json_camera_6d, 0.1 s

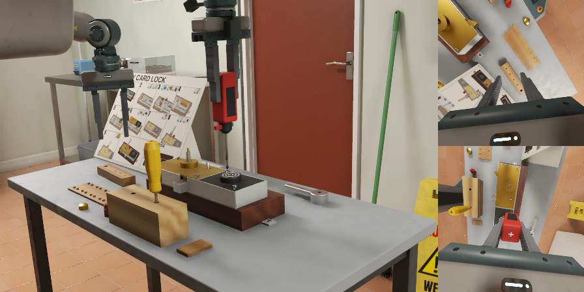R 12 -112 1107, 5 97 24, 74 -19 64, 42. L -279 -34 1337, 5 97 24, -98 10 -19, 54. Base. Camera 417, -5 -97 -24
{"right": {"position": [0.012, -0.112, 1.107], "rotation": [-0.668, -0.148, 0.729, 0.743, -0.193, 0.641], "gripper": 0.042}, "left": {"position": [-0.279, -0.034, 1.337], "rotation": [0.206, 0.225, -0.952, -0.977, 0.096, -0.189], "gripper": 0.054}, "base": [0.000, 0.000, 0.000]}

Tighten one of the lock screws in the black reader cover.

{"right": {"position": [0.012, -0.107, 1.108], "rotation": [-0.668, -0.150, 0.729, 0.743, -0.194, 0.641], "gripper": 0.030}, "left": {"position": [-0.279, -0.034, 1.337], "rotation": [0.207, 0.226, -0.952, -0.977, 0.095, -0.190], "gripper": 0.054}, "base": [0.000, 0.000, 0.000]}
